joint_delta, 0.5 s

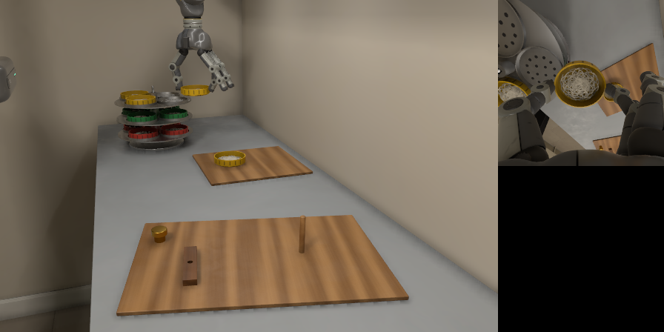R joints -12 47 16 77 -32 67 52, 671 247 220, 0 0 -100, 77 -64 0, 91, tips 0 -60 176, 30 109 169, 0 54 178, -30 108 169. Torso joints 917. Base. Camera 278 -1125 434, 37 87 -33, 92 -39 -1

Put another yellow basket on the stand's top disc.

R400521508439480554586485t500504500i500500500m500495500r500500500
